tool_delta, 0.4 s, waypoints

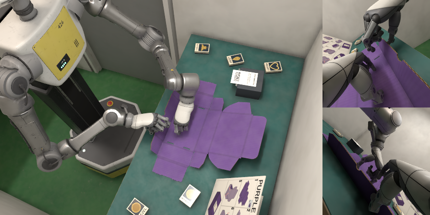R -142 1129 502, 55 81 -22, 83 -55 7, 31, tips 14 17 122, 16 82 124, 7 47 81, -11 43 72. L -61 1172 536, 0 100 -1, 32 1 95, 42, tips 12 -11 130, 16 -91 132, 7 -47 80, -11 -44 72. Base. Camera 1188, -12 87 47, 99 13 0

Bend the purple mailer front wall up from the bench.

R499502501501500500484t501509499i500500500m500499500r500499499 L502500513503501500502t499501500i501499500m500500500r500500500 B500500500
